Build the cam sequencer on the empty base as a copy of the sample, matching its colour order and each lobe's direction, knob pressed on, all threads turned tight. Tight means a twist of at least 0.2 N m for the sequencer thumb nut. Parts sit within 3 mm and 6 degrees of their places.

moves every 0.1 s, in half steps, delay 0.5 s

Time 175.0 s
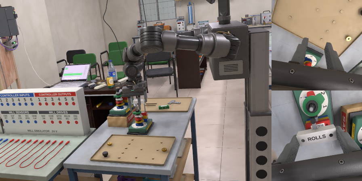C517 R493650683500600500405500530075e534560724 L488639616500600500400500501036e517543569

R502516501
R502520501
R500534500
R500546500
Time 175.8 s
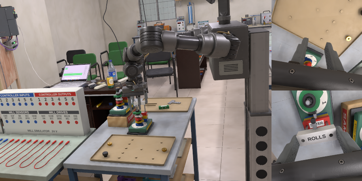C517 R494654685500600500405500531075e534564725 L488639617500600500400500501036e517543569

R500508500
hold
hold
R500500500502500501511
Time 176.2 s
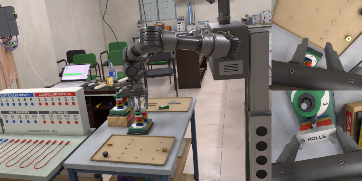C517 R494665685500600500405500531075e534571724 L488639617500600500400500501036e517543569

hold
hold
hold
R505488509500498500500
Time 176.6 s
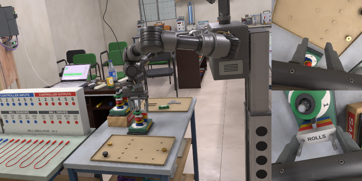C517 R493666685500600500405500531075e534571723 L488639617500600500400500501036e517543569

R514468523503496499500
R528470547505496498500
R544496574508492497500e504480567
R555518594511490496500
